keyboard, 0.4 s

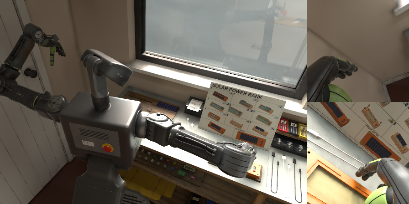R 464 955 740, 3 100 2, 43 -3 90, 86, tips 14 -4 124, 23 96 126, 6 97 125, -10 40 61, -22 39 56. L -528 611 1157, 0 100 0, -24 0 -97, 96, tips 15 12 123, 21 -106 124, 4 -106 125, -13 -107 122, -28 -104 102. Base. Camera 1006, 2 62 79, 100 -3 0

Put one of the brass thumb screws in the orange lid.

R> r6 index 0 1 -1 ring 0 0 1 little 1 0 3
